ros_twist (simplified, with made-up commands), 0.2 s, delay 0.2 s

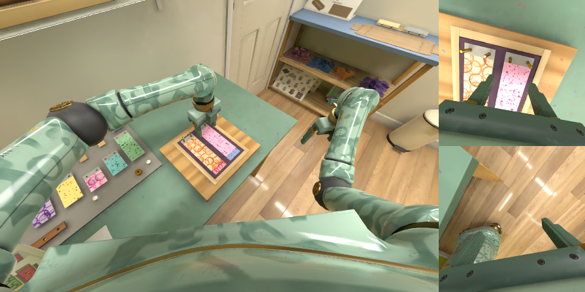R 439 -457 15, 0 0 -100, 0 -100 0, 110. L 502 4 77, 1 0 -100, 64 -77 0, 65. Base. Camera 143 -8 533, 51 -6 -86, -11 -99 0

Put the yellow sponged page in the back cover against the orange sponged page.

right_twist: {linear: {x: 0.000, y: 0.000, z: 0.000}, angular: {x: 0.00, y: 0.00, z: 0.00}}
right_gripper: {position: 0.110}
left_twist: {linear: {x: -0.007, y: 0.220, z: 0.007}, angular: {x: 0.00, y: 0.00, z: 0.00}}
left_gripper: {position: 0.065}
cmd_vel: {linear: {x: 0.000, y: 0.000}, angular: {z: 0.00}}
